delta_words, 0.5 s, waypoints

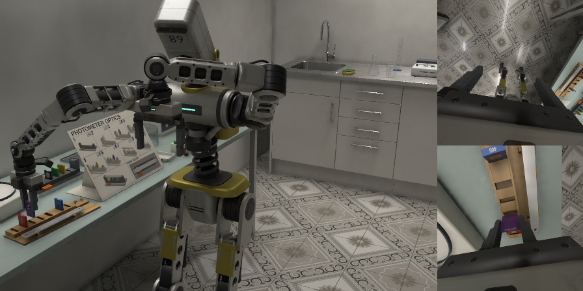R -646 753 1594, 0 100 0, 84 0 -54, 35. L -151 424 1240, 0 100 0, -89 0 46, 110. Base. Camera 1639, 0 32 95, 100 0 0

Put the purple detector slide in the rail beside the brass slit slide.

R left 1 up 110 away 50 tipaway 0 close 10 L right 1 B500500500
